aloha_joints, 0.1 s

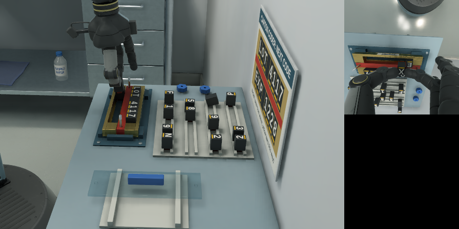R joints -1 41 27 123 -52 20 -58, 571 228 78, 9 6 -99, -62 78 -1, 12, tips 0 -19 158, 30 95 177, 0 16 160, -30 95 176. Torso joints 628. Base. Camera 1296 -446 572, -54 66 -52, 77 64 2
[-0.017, 0.722, 0.465, 2.149, -0.911, 0.352, -1.017, 0.08, 0.000, -0.019, 0.158, 0.030, 0.095, 0.177, 0.000, 0.016, 0.160, -0.030, 0.095, 0.176, 0.628, 0.000, 0.000, 0.000]

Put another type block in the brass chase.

[-0.016, 0.722, 0.466, 2.148, -0.910, 0.354, -1.018, 0.00, 0.000, -0.013, 0.155, 0.030, 0.094, 0.177, 0.000, 0.009, 0.156, -0.030, 0.095, 0.176, 0.628, 0.000, 0.000, 0.000]
